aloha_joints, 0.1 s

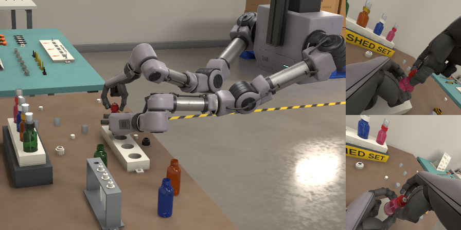R joints 54 -20 57 -46 -95 59, 678 -169 123, 0 1 -100, 56 -83 -1, 37, tips 15 21 124, 23 73 125, 5 73 125, -11 41 64, -27 38 58. L joints 55 -19 38 57 -55 4, 679 -164 78, -26 -90 -34, -96 27 0, 32, tips 15 -24 124, 23 -70 125, 5 -71 125, -12 -43 56, -28 -40 51. Torso joints 388. Base. Camera 1513 1493 787, -51 -79 -35, -85 53 5
[0.955, -0.336, 0.660, 0.988, -0.964, 0.077, 0.33, 0.015, -0.024, 0.124, 0.023, -0.070, 0.125, 0.005, -0.071, 0.125, -0.012, -0.043, 0.056, -0.028, -0.040, 0.051, 0.949, -0.348, 0.994, -0.801, -1.662, 1.032, 0.39, 0.015, 0.021, 0.124, 0.023, 0.073, 0.125, 0.005, 0.073, 0.125, -0.011, 0.041, 0.064, -0.027, 0.038, 0.058, 0.388, 0.000, 0.000, 0.000]

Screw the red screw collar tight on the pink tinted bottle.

[0.954, -0.336, 0.660, 0.986, -0.964, 0.077, 0.18, 0.022, -0.074, 0.097, 0.021, -0.042, 0.114, 0.005, -0.043, 0.112, -0.012, -0.043, 0.056, -0.028, -0.040, 0.051, 0.851, -0.320, 1.239, -0.602, -1.554, 0.525, 0.39, 0.015, 0.021, 0.124, 0.023, 0.073, 0.125, 0.005, 0.073, 0.126, -0.012, 0.041, 0.066, -0.027, 0.038, 0.059, 0.388, 0.000, 0.000, 0.000]
